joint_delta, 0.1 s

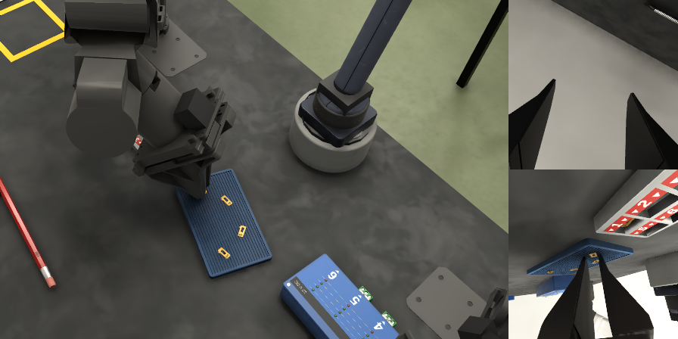R joints 49 -2 135 32 49 -69, 179 -41 869, -37 58 -73, -84 -54 0, 13. L joints -17 -57 150 29 57 4, 285 269 997, 84 -32 -44, 17 92 -35, 75. Camera 437 245 1457, -45 -36 -82, -73 67 10

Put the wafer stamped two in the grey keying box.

R500500500500500500497
